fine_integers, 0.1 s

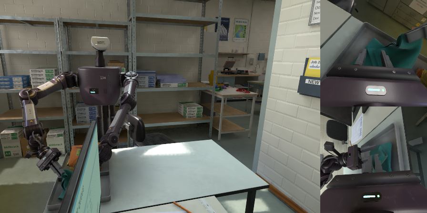R 676 -82 102, 46 71 -54, 14 -65 -75, 6. L 713 -13 43, 32 -64 -70, -82 -56 14, 42. Base. Camera 1583 332 662, -97 7 -24, 7 100 2
67552,-8217,10239,-22002,932,-6113,618,71296,-1319,4336,22697,-11073,8470,4245,0,0,0

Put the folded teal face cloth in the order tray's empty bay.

67547,-8196,10251,-22008,932,-6106,589,71436,-1777,3678,22713,-11071,8498,4245,-5,-4,-3
